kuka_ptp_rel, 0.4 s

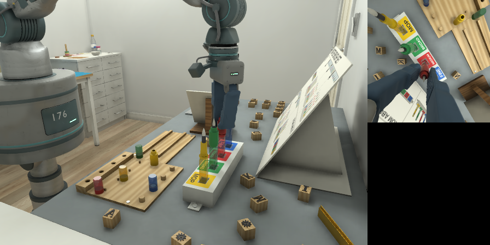R joints 3 59 63 1 59 -44, 738 -35 119, -1 1 -100, -65 76 1, 20. Torso joints 250. Base. Camera 915 -613 336, -40 85 -34, 91 42 -2

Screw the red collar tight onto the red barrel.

PTP_REL {A1 0.06, A2 1.14, A3 -2.33, A4 0.18, A5 0.68, A6 46.40}
GRIP(14.0)
